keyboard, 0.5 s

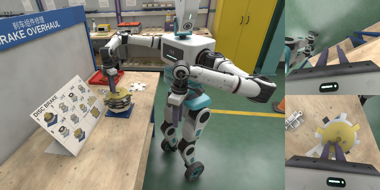R -227 548 928, 1 100 0, 59 -1 -80, 20. L 132 519 569, 0 100 0, -52 0 -85, 36. Base. Camera 707, -3 54 84, 100 6 0

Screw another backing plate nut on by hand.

R> q8 x20
